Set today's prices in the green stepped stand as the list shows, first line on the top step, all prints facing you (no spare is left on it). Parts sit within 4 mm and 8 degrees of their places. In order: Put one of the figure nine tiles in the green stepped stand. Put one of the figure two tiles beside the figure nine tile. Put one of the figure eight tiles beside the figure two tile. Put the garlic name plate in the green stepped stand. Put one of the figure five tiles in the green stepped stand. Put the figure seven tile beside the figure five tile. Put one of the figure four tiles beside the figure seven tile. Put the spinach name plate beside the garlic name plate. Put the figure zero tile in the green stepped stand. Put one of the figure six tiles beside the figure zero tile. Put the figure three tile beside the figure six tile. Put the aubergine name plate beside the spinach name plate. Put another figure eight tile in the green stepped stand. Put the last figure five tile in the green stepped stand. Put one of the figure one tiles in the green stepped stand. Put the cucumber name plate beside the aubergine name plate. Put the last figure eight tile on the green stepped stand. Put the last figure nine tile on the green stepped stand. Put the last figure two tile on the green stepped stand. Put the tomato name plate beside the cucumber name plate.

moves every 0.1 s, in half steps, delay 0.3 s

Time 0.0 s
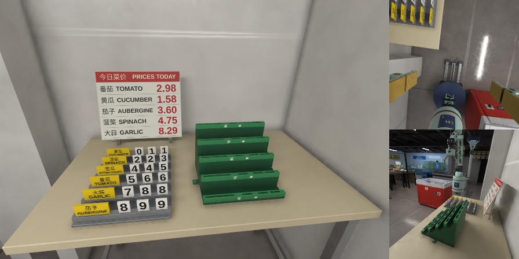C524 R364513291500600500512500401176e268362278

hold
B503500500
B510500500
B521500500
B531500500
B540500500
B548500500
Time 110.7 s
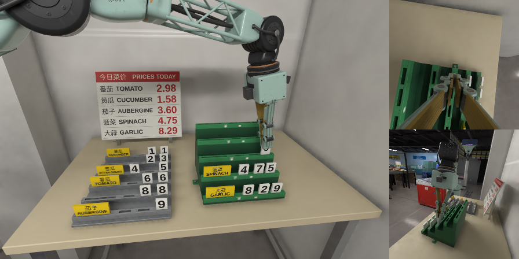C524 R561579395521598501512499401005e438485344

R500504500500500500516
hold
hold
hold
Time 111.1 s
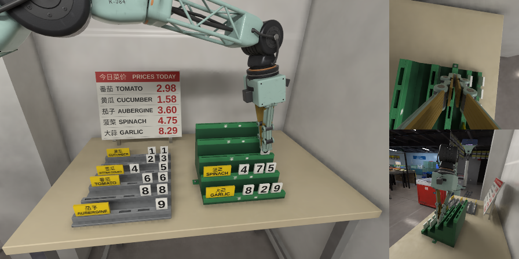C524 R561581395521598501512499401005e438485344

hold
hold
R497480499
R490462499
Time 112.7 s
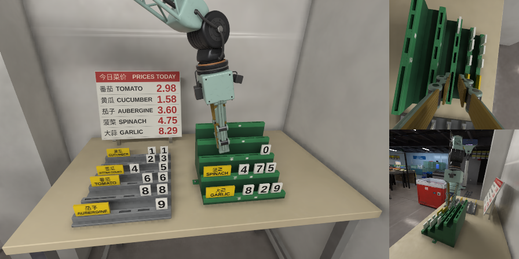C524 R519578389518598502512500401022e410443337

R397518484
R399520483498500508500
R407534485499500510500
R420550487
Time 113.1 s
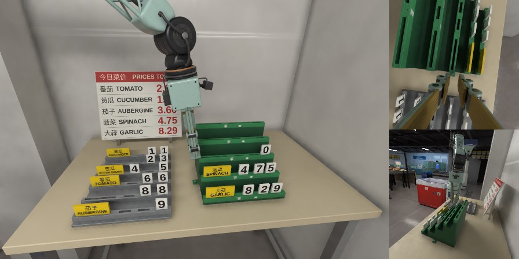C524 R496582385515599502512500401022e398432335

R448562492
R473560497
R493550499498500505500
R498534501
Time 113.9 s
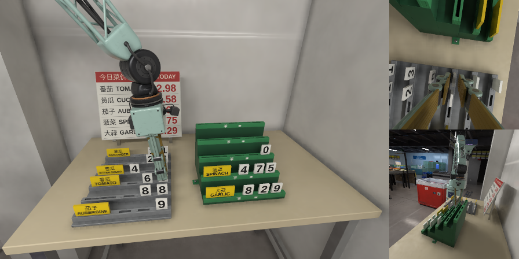C524 R472601381511599501512500401022e394430337

R500500500500500500478
hold
hold
hold
hold
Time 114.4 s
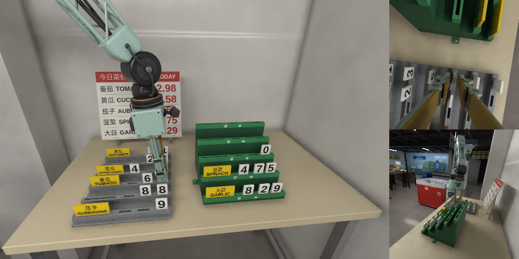C524 R472601381511599501512500401022e395431337

hold
R500498500
R500484500
R500462500
R503436501
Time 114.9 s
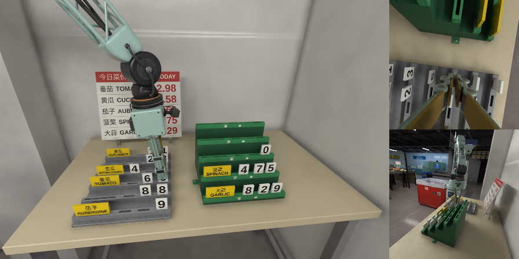C524 R472601381511599501512500401005e395431337

R507418501
R523412504
R546418509
R573442512
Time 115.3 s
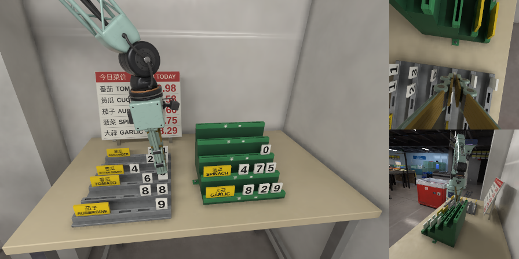C524 R472593381511599502512500401005e391427335

R593468515
R604484518
R605490517
R605490517
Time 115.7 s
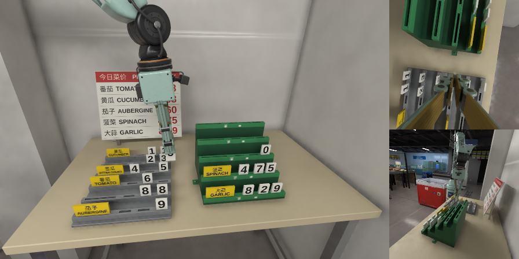C524 R481576383510599501512500401005e389425332

R605492517
R605492517
R605492517
R605492517
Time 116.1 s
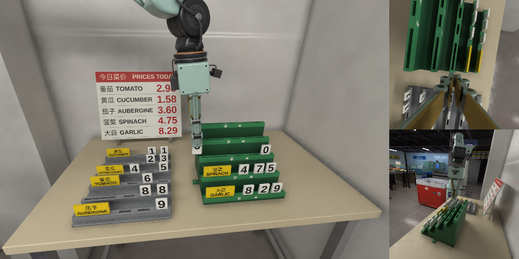C524 R504572387508600501512500401005e403436335

R605492517
R603496516
R596502516
R581516514
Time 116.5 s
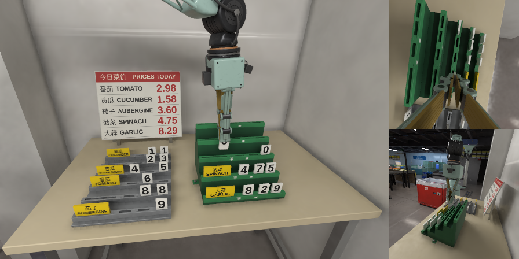C524 R526569390508600501512500401005e418452338

R561530512
R538534506
R517530502
R504518500
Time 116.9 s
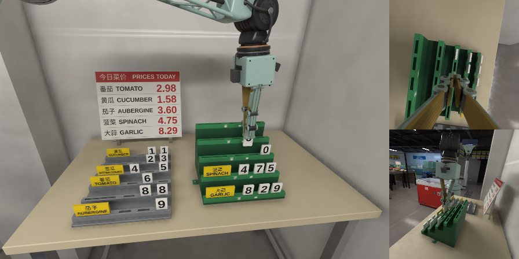C524 R546569393508600501512500401005e433474342

hold
hold
hold
hold
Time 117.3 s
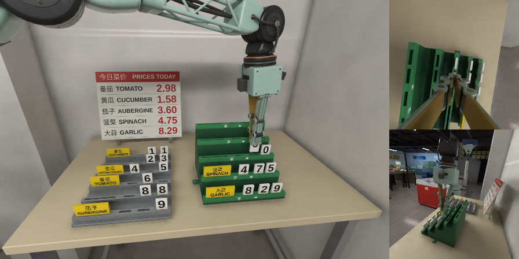C524 R551575394510599501512500401005e436480343

hold
R502502499
R502508499
R500512500
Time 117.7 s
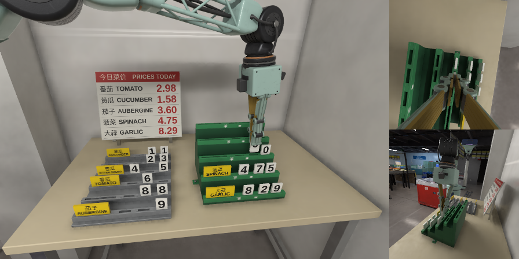C524 R551575394511599501512500401005e436480343

R500512500
R500510500
R501510502
R501510502
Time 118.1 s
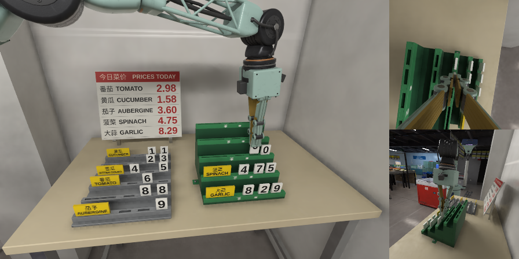C524 R551576394510599501512500401005e436480343

R500510500
R500510500
R500510500
R500510500
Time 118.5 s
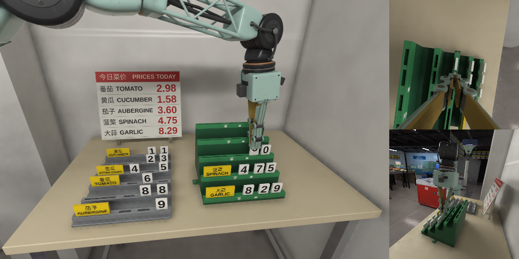C524 R551579394510599501512500401005e436481343

R500508500
R500506500498500501516
hold
hold
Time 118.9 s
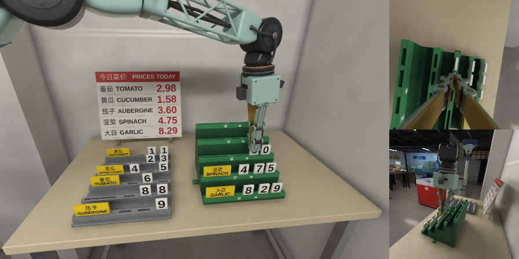C524 R551581394510599501512500401005e436481343

hold
hold
hold
hold
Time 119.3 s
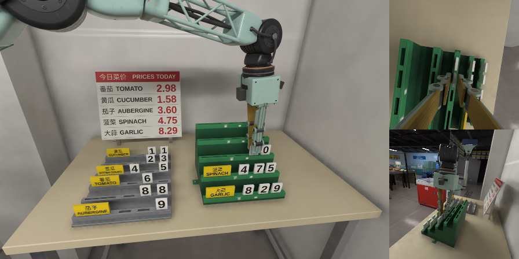C524 R551582394510599500512499401022e437482344

hold
hold
R497480499
R493458499
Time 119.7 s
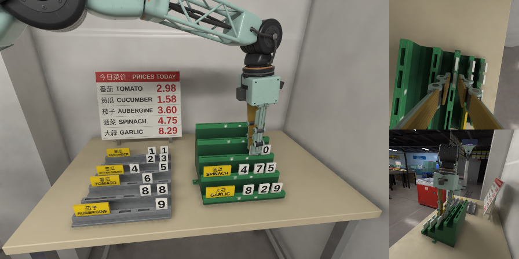C524 R551582394510599501512499401022e437482344

R469438501
R442440502
R414460502
R401486502
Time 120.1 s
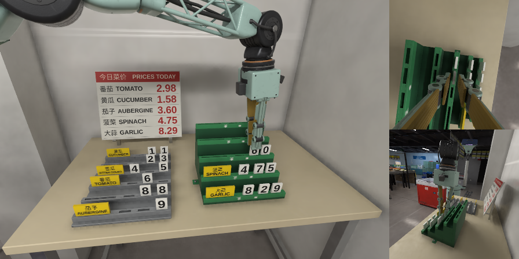C524 R550576394510599501512499401022e436480343

R393500505499500503500
R390500504
R389502506498500505500
R389506511499500507500
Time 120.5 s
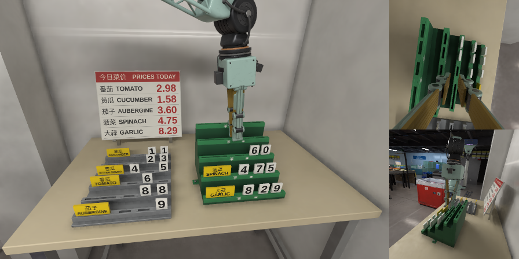C524 R531569395511599501512500401022e422458341

R392512516
R395516521
R397522529
R401526536499500507500
